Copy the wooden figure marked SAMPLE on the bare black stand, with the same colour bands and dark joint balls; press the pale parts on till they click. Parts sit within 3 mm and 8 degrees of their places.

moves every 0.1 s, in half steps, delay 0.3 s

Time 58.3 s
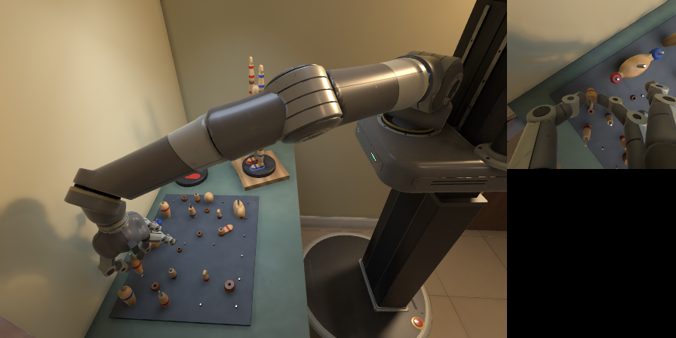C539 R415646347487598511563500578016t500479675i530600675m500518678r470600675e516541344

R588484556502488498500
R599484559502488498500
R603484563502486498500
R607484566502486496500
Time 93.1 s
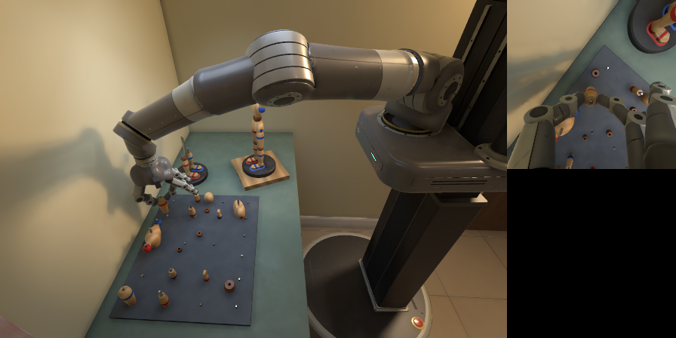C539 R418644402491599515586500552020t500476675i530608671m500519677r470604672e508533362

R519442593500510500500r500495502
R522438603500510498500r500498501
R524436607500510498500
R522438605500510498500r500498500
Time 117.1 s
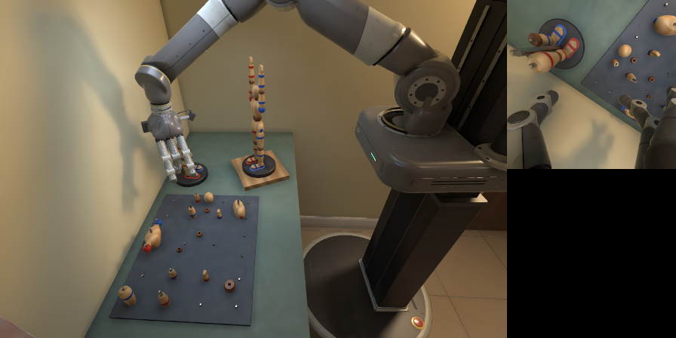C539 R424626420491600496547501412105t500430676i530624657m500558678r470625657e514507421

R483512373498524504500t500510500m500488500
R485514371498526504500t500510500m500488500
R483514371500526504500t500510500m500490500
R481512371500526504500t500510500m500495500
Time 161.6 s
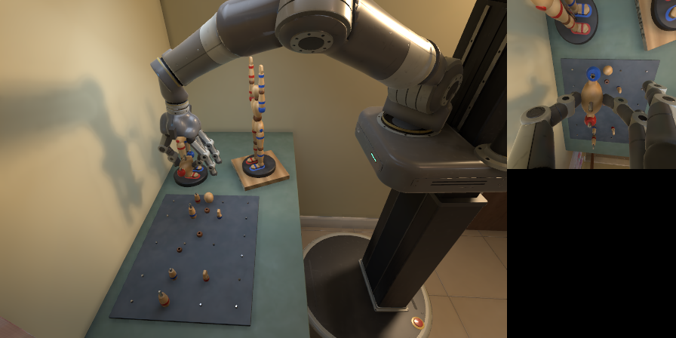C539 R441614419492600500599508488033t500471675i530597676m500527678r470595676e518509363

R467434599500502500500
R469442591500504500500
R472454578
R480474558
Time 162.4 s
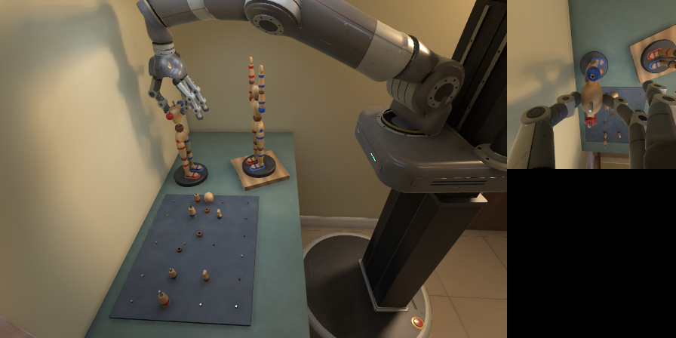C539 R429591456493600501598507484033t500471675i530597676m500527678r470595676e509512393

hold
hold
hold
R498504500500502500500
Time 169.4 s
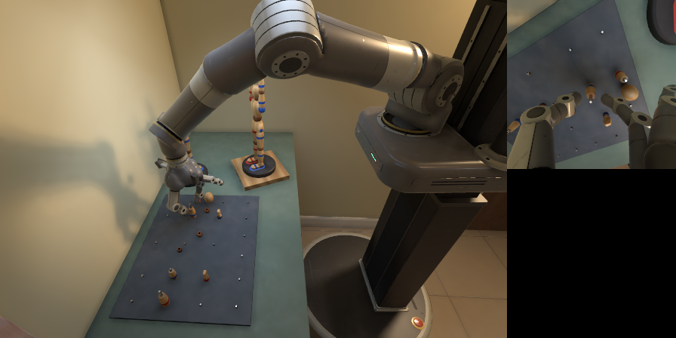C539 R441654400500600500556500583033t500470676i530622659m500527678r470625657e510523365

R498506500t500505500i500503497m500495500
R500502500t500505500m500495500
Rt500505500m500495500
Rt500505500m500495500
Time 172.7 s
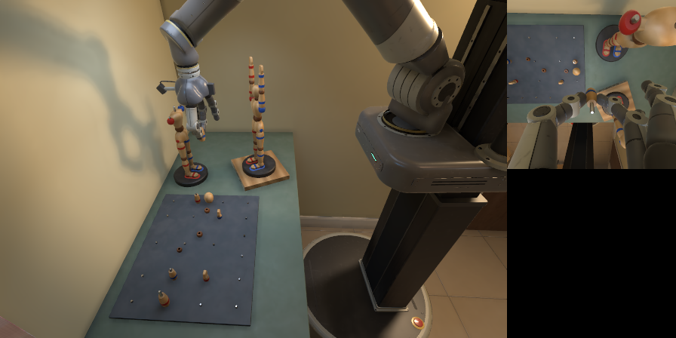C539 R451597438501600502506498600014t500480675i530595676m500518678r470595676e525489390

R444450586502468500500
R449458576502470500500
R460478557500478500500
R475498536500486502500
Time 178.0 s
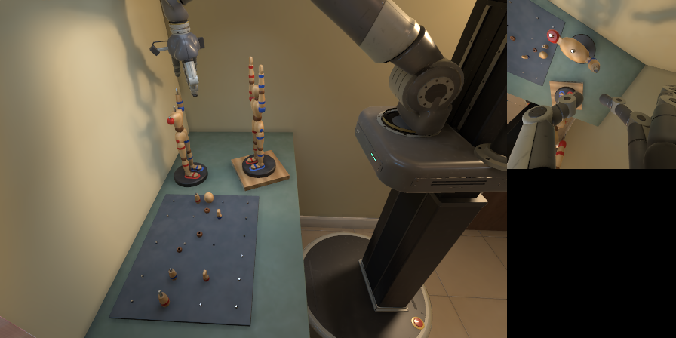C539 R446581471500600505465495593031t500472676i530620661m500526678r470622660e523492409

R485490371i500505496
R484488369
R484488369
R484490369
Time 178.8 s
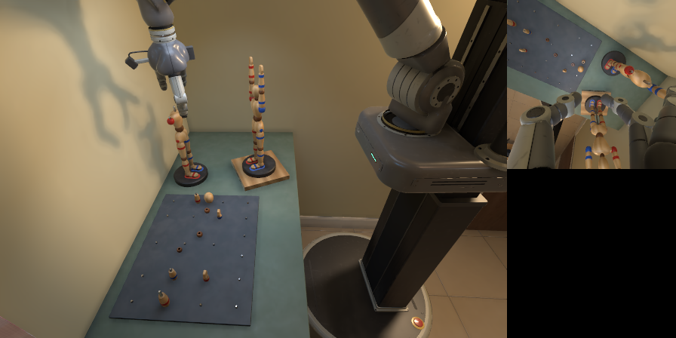C539 R443576419500600504465496594033t500470676i530625657m500527678r470624657e534482384

R488558393e488524451
R488574397
R489584399498500500500
R489584403
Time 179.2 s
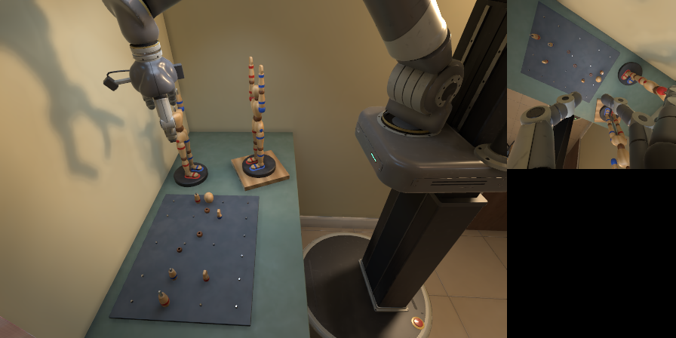C539 R441583393500600503464497593034t500470676i530625657m500527678r470624657e534485374

R489586403
R489586401498500502500
R489586401
R489586403496500502500
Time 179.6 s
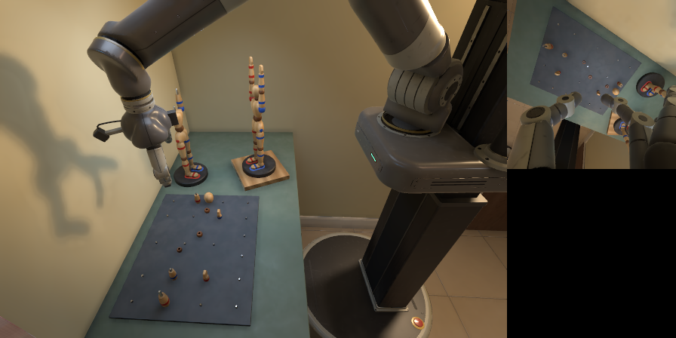C539 R439602370501600503464498593034t500470676i530625657m500527678r470624657e529494364

R489586403
R489586403
R489584407
R490578417498500502500
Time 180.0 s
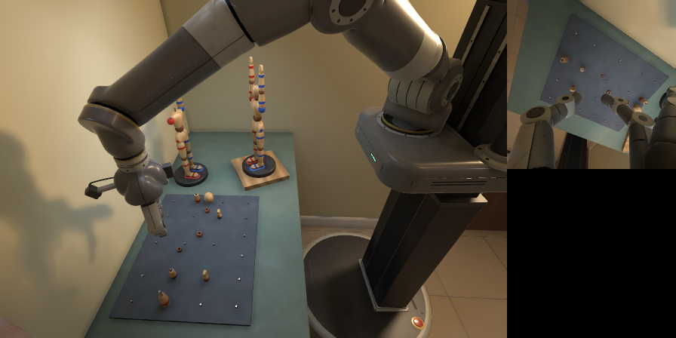C539 R437621348501600501464499593034t500470676i530625657m500527678r470624657e524507354

R491568438
R493556458
R497538480
R498520494
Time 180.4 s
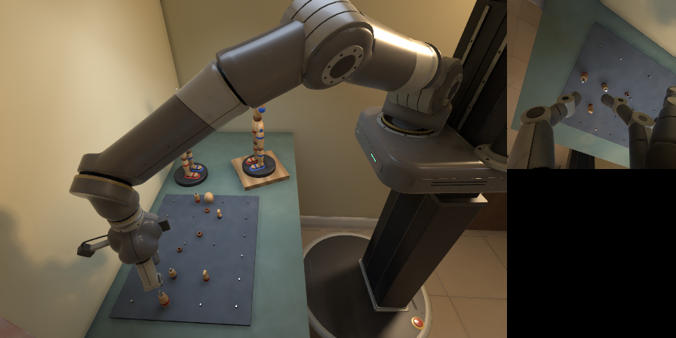C539 R435638330501600501464499593034t500470676i530625657m500527678r470624657e520523346

R498506502
hold
hold
hold
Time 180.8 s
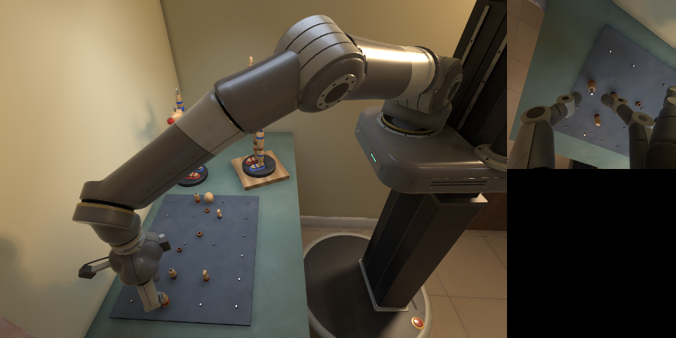C539 R434644327500600501464499593034t500470676i530625657m500527678r470624657e519527345

R500514500
R502528502498500500500
R502538502
R500540500
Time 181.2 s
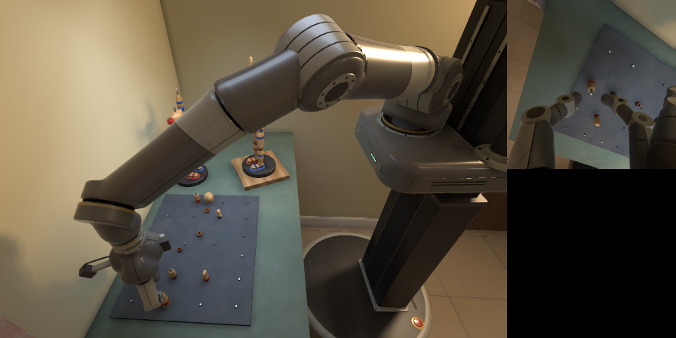C539 R434645327500600500464500593034t500470676i530625657m500527678r470624657e519528345

R500540500
R500534500t500503500m500496500
R500524502t500504500
R500516502t500504500m500496500
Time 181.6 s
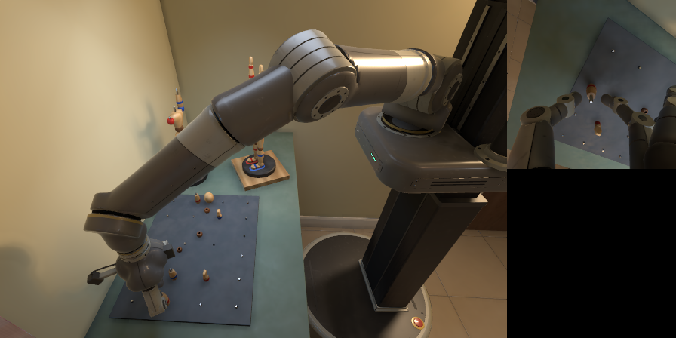C539 R435654328500600500464500593034t500470676i530625657m500527678r470624657e517533345

Rt500504500m500496500
Rt500504500m500496500
Rt500504500m500496500
Rt500504500m500496500
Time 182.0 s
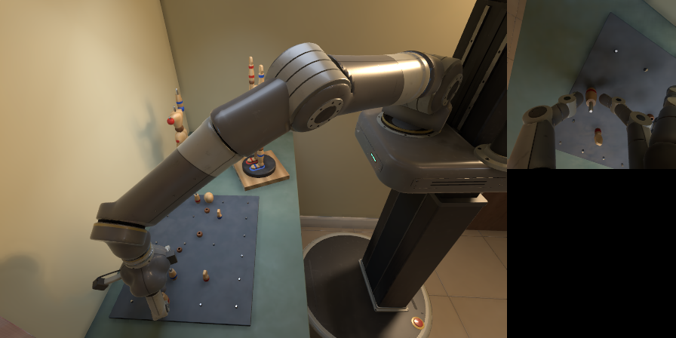C539 R435658328500600500464500593025t500474675i530625657m500523678r470624657e516536345

Rt500504500m500496500
Rt500499500m500499500
R500492500t500507497i500498502m500488495r500498501
R500484500t500515494i500494505m500476489r500495504
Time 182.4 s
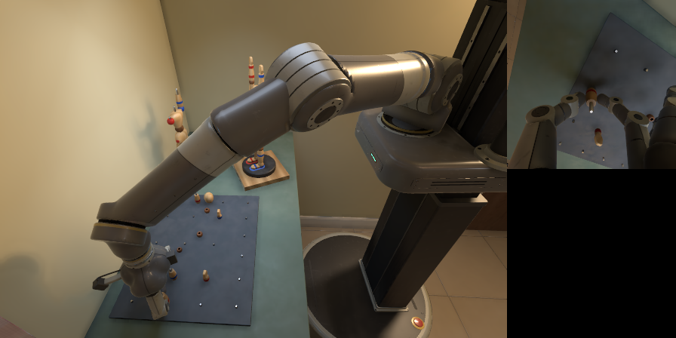C539 R435658328500600500464500593018t500478676i530625657m500519678r470624657e516535345

R500472500t500522490i500493506m500468483r500493506
R500466500t500521491i500493506m500469485r500492506
R500476500t500521491i500492506r500492506
Ri500492506m500469485r500492506
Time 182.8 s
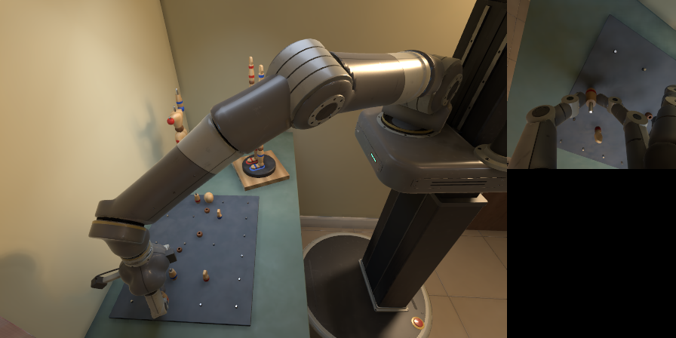C539 R435654328500600499464500593014t500479675i530620661m500517677r470620661e517533345

Ri500492506r500492505
Ri500492505r500492505
R500498502i500494504r500492505
R500490506500502500500i500497502r500492505
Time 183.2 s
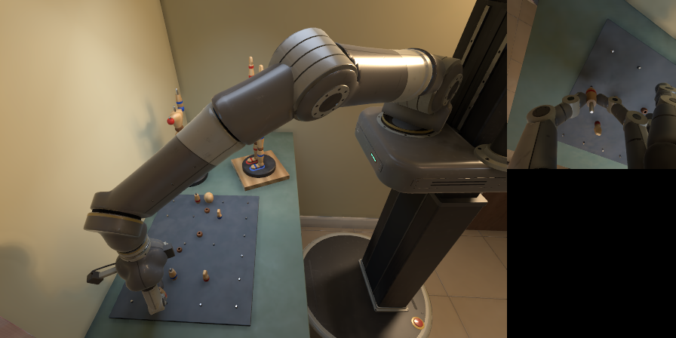C539 R434651328500600500464500593013t500480675i530612668m500517677r470610668e517531345

R499478514500504500500i500497502r500492504
R498462534500510500500i500498501
R498450558500516500500e507458514
R496440583500524500500r500497501
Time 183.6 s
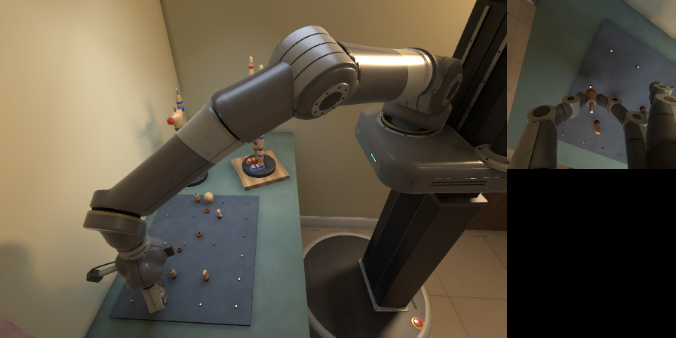C539 R434649329500600500466500594013t500480675i530606672m500517677r470600674e518529346

R495436601502530498500i500498501r500497501
R494436609502532498500
R494438609500532498500
R494436609502532500500
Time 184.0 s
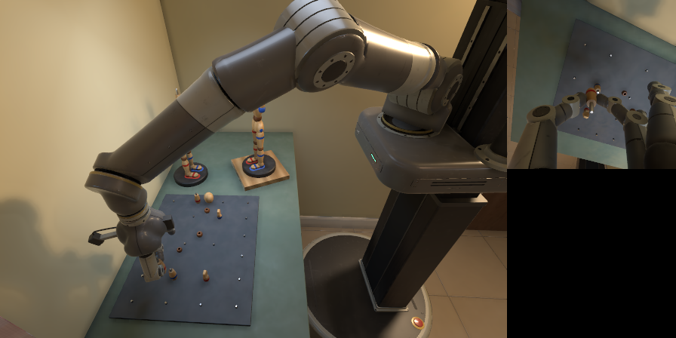C539 R433636346500600500483500599013t500480675i530604673m500517677r470596676e519518351

R494436609502532500500i500498501
R494436609502532498500
R494436609502530498500
R494436607500530498500
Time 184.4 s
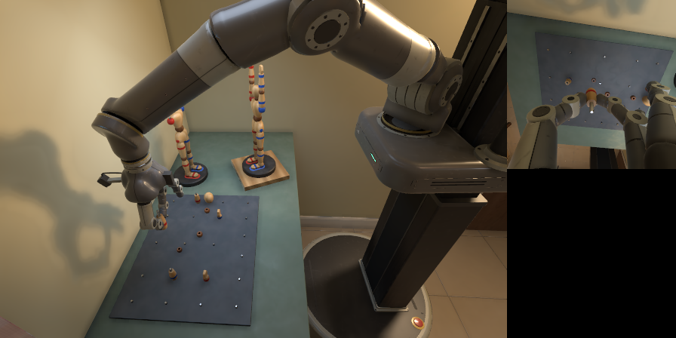C539 R432622370499600500508500600013t500480675i530602674m500517677r470595676e520508360

R494436607500532498500
R494436611502532498500
R494438609502532498500
R492436609500532500500
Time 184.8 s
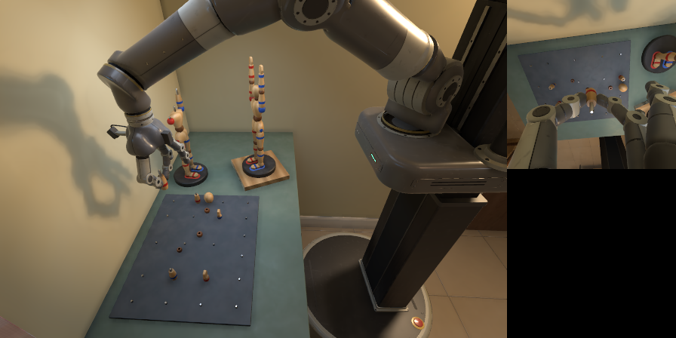C539 R430608394500600500532500595013t500480675i530601674m500517677r470595676e519503370

R494436609500532500500
R494436609502532498500
R494438607502530498500
R493446601500528500500
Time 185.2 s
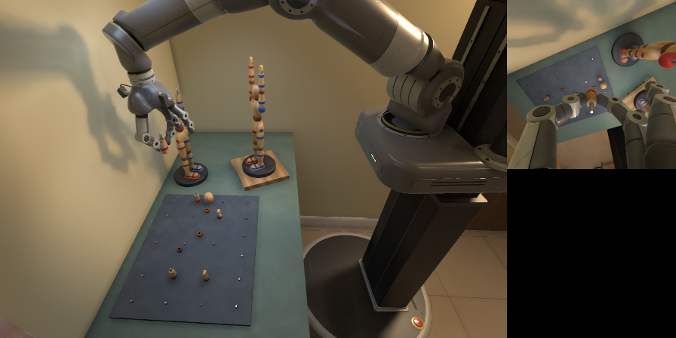C539 R428594418501600500554499584013t500480675i530601674m500517677r470595676e516502381

R497456590500526500500
R499478566500520500500
R497496540500512500500
R497506518500506500500
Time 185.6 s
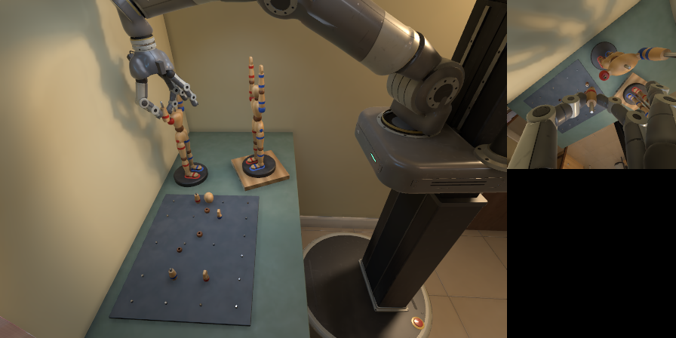C539 R427583438502600501570498571013t500480675i530601674m500517677r470595676e514504391

R498512506
R500508500
hold
hold
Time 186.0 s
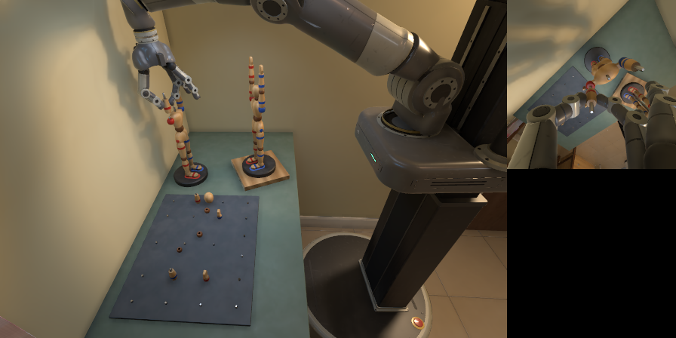C539 R427582446502600500576498565013t500480675i530601674m500517677r470595676e511507398

hold
R498506500502500500500
R498512500
R498514500
R500512500
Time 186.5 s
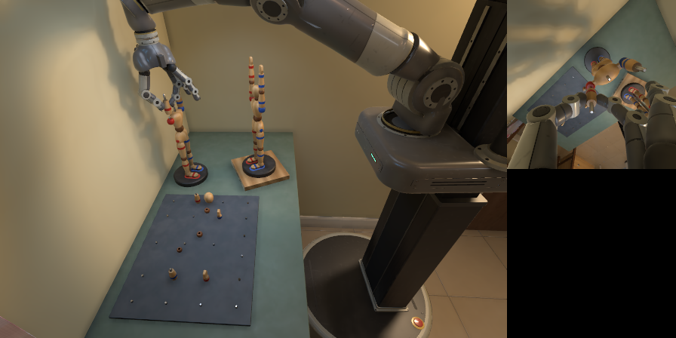C539 R427583446502600500576498565013t500480675i530601674m500517677r470595676e511507398

R502512500
R500510498
R500508500
hold
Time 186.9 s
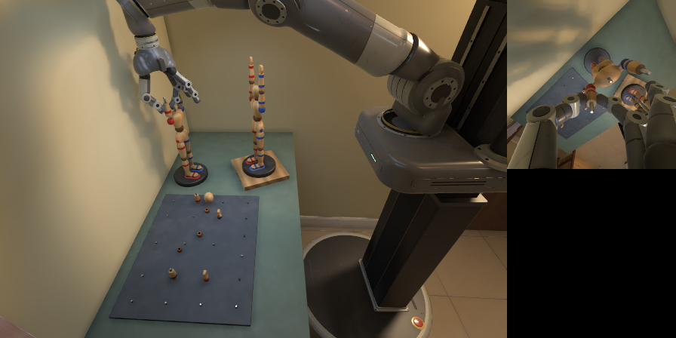C539 R426586446502600501576498565013t500480675i530601674m500517677r470595676e511508398

hold
hold
R500504500
R500508500
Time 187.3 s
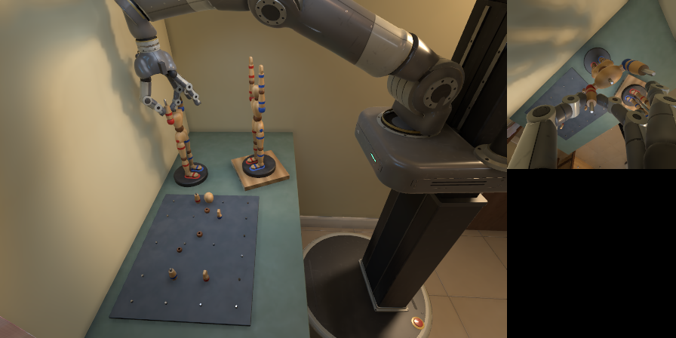C539 R426587446502600501576498565013t500480675i530601674m500517677r470595676e510508397

R500512500
R500516500
R500520500
R500524500
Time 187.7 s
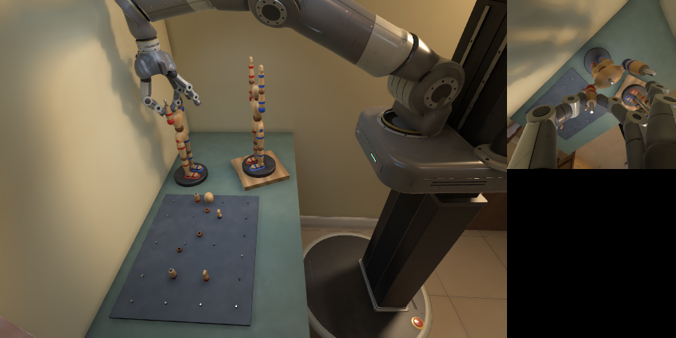C539 R426587446502600501576498565013t500480675i530601674m500517677r470595676e510508397

hold
R500520502
R500508502
R500498502
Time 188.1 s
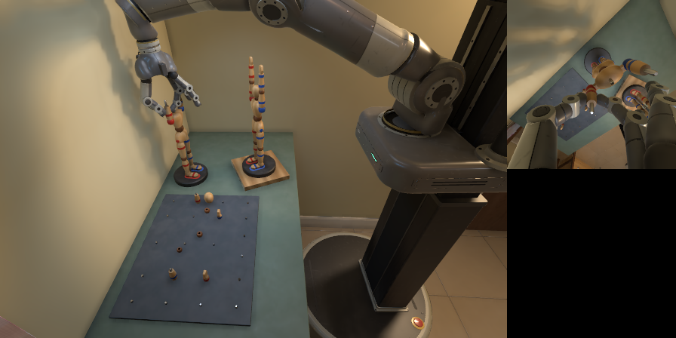C539 R426588446501600501576498565013t500480674i530601674m500517677r470595676e510508397

R500496502500500498500
hold
hold
Rt500515494i500499500m500477489
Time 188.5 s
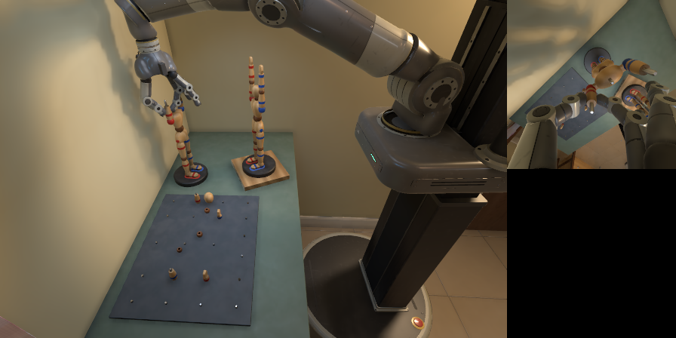C539 R426587446503600501576497565013t500480675i530601674m500517677r470595676e510509397

Rt500505498m500492497
Rt500499500i500501500m500501500
Rt500498500i500501500m500502500
Rt500497500m500503500
hold
R500500500
hold
Rt500499500i500511493m500502500r500513493
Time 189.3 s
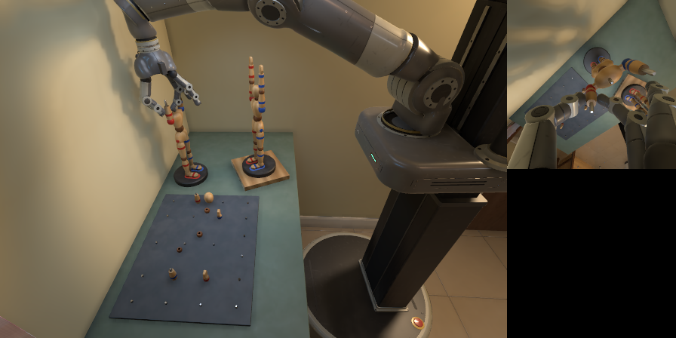C539 R426587446503600501576497565021t500476675i530601674m500521677r470595676e510509398

Ri500517488r500520489
Rt500498501i500517488m500502501
Ri500513490r500514490
Ri500509493r500512491
R500498500m500501500
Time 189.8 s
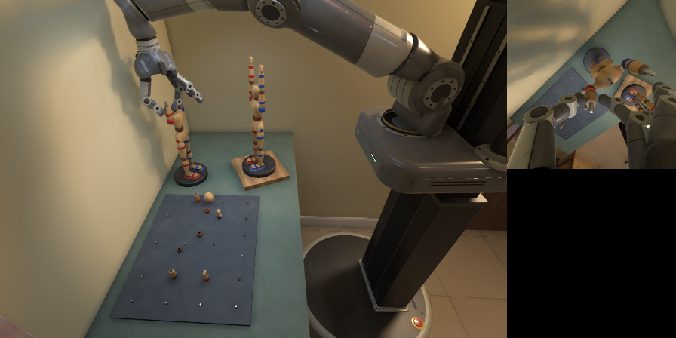C539 R426587446503600501576497565024t500475675i530615665m500523678r470612667e510509398

R502492498i500503497r500506495
R507486491
R518480479i500501499e512478471
R528478468
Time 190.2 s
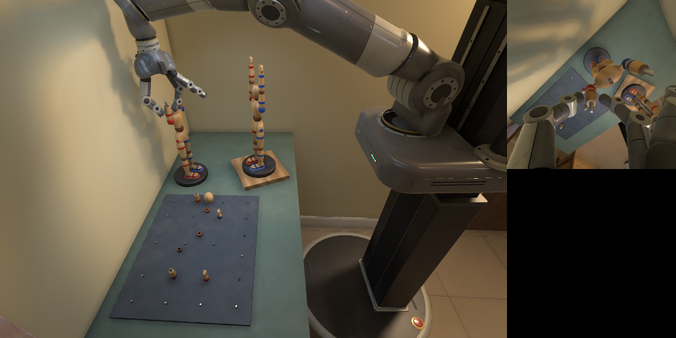C539 R426586446503600501576497565026t500474676i530624658m500524678r470623658e511508397

R533484459
R533492459
R526496466
R516498477
